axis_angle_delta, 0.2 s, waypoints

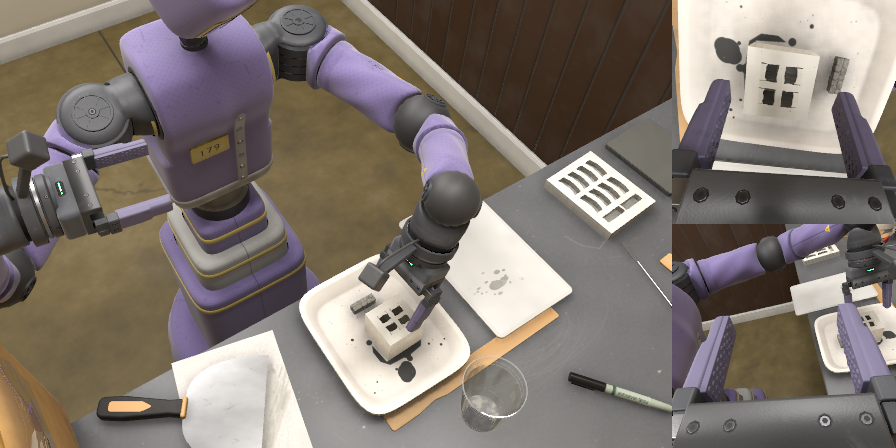R 319 -154 338, 8 99 -10, 99 -8 -8, 68. L 479 67 107, 4 -38 -93, -100 -6 -1, 68. Camera 779 -209 835, -50 31 -81, 53 85 0

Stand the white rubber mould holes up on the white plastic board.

right position: 0.0 0.0 0.0; rotation: -0.34 -0.83 0.45 0.1
left position: 0.5 -0.3 -0.3; rotation: 0.74 0.34 -0.58 2.3
